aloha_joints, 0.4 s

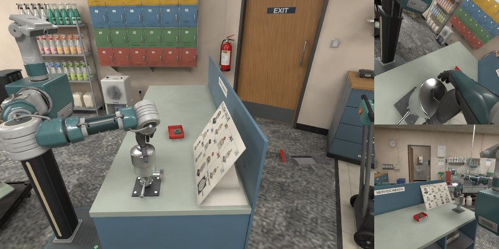R joints 101 55 -98 78 132 -90 -85, 527 -239 185, -1 0 -100, -32 95 0, 96, tips 15 -17 120, 21 111 121, 4 111 123, -12 112 119, -28 109 99. Torso joints 692. Base. Camera 699 -910 648, 0 89 -46, 100 0 -1
[1.756, 0.958, -1.707, 1.356, 2.310, -1.564, -1.486, 1.00, 0.015, -0.017, 0.120, 0.021, 0.111, 0.121, 0.004, 0.111, 0.123, -0.012, 0.112, 0.119, -0.028, 0.109, 0.099, 0.692, 0.000, 0.000, 0.000]

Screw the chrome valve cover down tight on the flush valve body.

[1.750, 0.717, -1.745, 1.145, 2.217, -1.998, -2.177, 1.00, 0.015, -0.017, 0.121, 0.021, 0.111, 0.121, 0.004, 0.112, 0.123, -0.012, 0.112, 0.118, -0.028, 0.109, 0.099, 0.693, 0.000, 0.000, 0.000]
